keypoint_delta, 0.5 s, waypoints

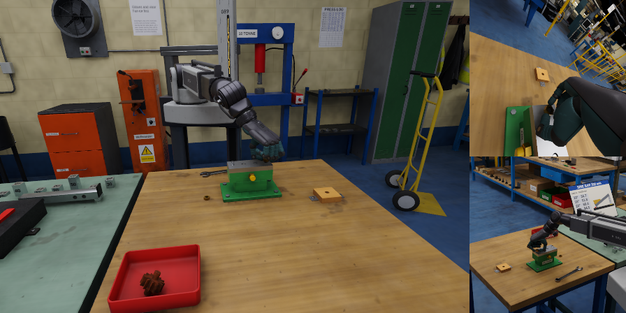R 90 299 725, -2 100 0, 87 1 -49, 6, tips 18 30 104, 18 65 105, 7 36 86, -8 31 78, -18 32 69. Base. Camera 394, -1 36 93, 100 2 0

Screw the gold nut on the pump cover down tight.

R502499500507501476498501526t500500499i500500500m500501500r500500501l500501502 B500500500
